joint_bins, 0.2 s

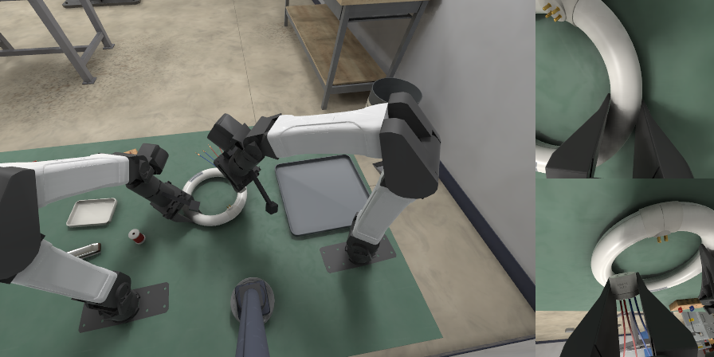R joints 52 3 113 35 95 15, 286 -19 81, 37 32 -87, -59 81 5, 24. L joints 22 0 134 40 71 67, 254 124 21, -2 -33 -94, -70 68 -23, 30. Camera -89 -16 635, 57 -13 -81, -22 -98 0

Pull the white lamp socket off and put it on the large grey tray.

111 101 149 142 117 108 48 128 128 128 128 128 129 67
